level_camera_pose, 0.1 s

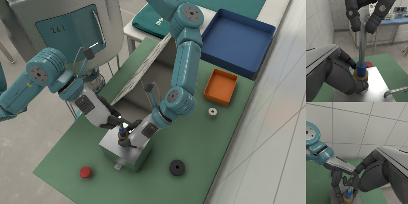R -100 567 292, 42 88 21, 45 0 -89, 0, tips 17 36 124, 18 56 126, 6 45 63. L -95 684 291, -59 76 26, 40 0 92, 15, tips 16 -26 124, 15 -68 125, 6 -43 64. Base. Camera 840, 0 85 52, 100 1 0
R475642323542588521545500411000t500500500i500500500m500500500 L476671323441576526540500592015t500500500i500500500m500500500 B500500500

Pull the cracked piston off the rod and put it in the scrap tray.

R475650323t504514495i501485494 L476671323441576526540500592000t501486496i502516495m500499499
